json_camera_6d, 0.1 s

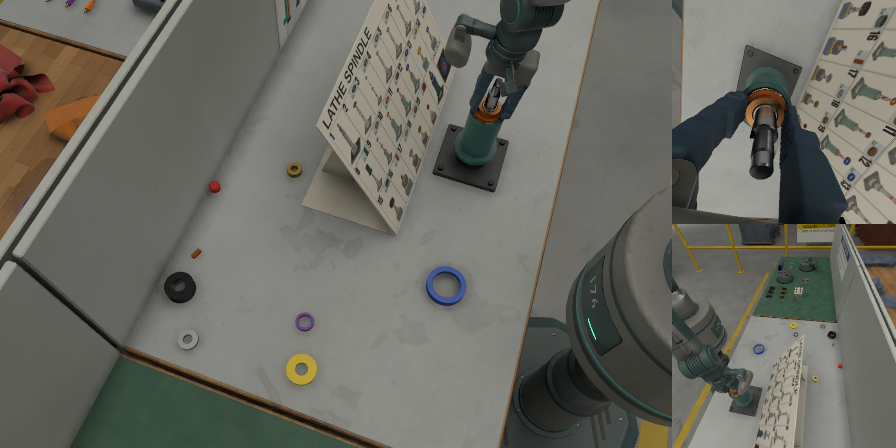R 280 -237 1170, -12 44 89, -95 -31 2, 45. Base. Camera 1116, 1 -46 -89
{"arm": {"position": [0.280, -0.237, 1.170], "rotation": [-0.285, 0.841, -0.460, -0.951, -0.310, 0.023], "gripper": 0.045}, "base": [0.000, 0.000, 0.000]}

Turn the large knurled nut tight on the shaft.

{"arm": {"position": [0.284, -0.245, 1.175], "rotation": [-0.657, 0.667, -0.352, -0.749, -0.633, 0.199], "gripper": 0.037}, "base": [0.000, 0.000, 0.000]}
